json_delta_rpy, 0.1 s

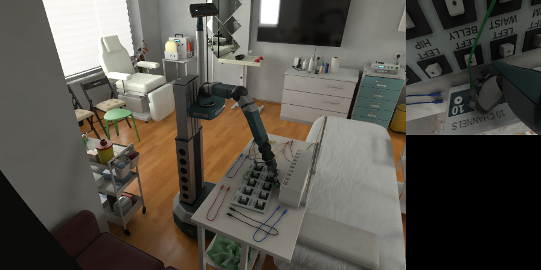R 669 -385 902, 59 -73 -34, 7 47 -88, 1, tips 17 36 105, 18 60 108, 6 46 62. Base. Camera 770 -1611 1915, -37 79 -49, 91 41 -3

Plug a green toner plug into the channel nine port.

{"arm": {"position": {"x": 1.8, "y": -0.2, "z": 0.3}, "grip": 0.00}}
